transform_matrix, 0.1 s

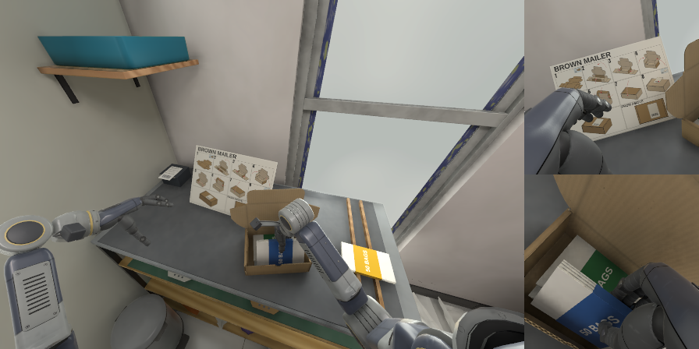R 437 -111 924, -31 1 -95, 95 -3 -31, 9, tips 16 37 123, 21 60 125, 4 60 125, -13 61 121, -28 88 109. L 472 262 1079, 10 -52 -85, -89 34 -31, 96, tips 15 12 123, 21 -106 124, 4 -106 125, -12 -107 121, -28 -105 102. Base. Camera 119 -9 1510, 78 -9 -62, -11 -99 0
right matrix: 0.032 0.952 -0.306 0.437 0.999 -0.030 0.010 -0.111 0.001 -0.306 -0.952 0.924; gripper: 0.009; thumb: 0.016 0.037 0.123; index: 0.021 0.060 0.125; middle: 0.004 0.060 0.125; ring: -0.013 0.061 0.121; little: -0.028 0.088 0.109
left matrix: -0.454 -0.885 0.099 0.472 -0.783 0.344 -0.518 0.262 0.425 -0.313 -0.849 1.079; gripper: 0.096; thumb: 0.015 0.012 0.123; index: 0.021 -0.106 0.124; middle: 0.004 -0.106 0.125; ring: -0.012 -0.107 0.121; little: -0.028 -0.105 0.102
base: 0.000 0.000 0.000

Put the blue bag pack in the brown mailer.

right matrix: 0.033 0.951 -0.307 0.445 0.999 -0.031 0.011 -0.110 0.001 -0.307 -0.952 0.935; gripper: 0.000; thumb: 0.017 0.045 0.120; index: 0.020 0.055 0.123; middle: 0.004 0.058 0.124; little: -0.027 0.090 0.109
left matrix: -0.455 -0.885 0.100 0.472 -0.783 0.344 -0.518 0.262 0.424 -0.314 -0.850 1.079; ring: -0.013 -0.107 0.121; little: -0.028 -0.104 0.102
